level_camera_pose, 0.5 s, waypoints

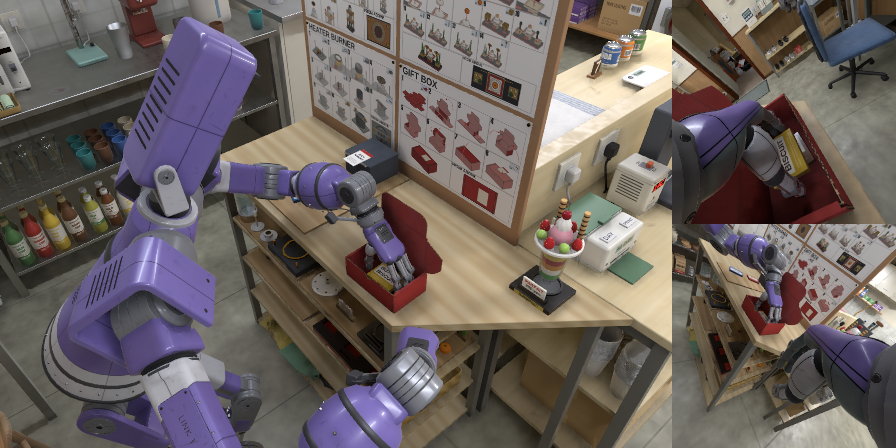R 83 813 534, 5 99 16, 26 -17 95, 25, tips 15 27 124, 24 67 126, 7 67 126, -10 40 66. L 59 922 860, 0 100 0, -64 0 77, 87, tips 15 4 124, 21 -98 125, 4 -98 125, -13 -98 121. Base. Camera 1800, -4 66 75, 100 6 0
R521703383505599516526483595025t500500500i500500500m500500500r500500500 L515730465500600500436500577087t500500500i500500500m500500500r500500500 B500500500

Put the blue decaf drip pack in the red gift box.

Rt500500501 L512714467500600500436500577088
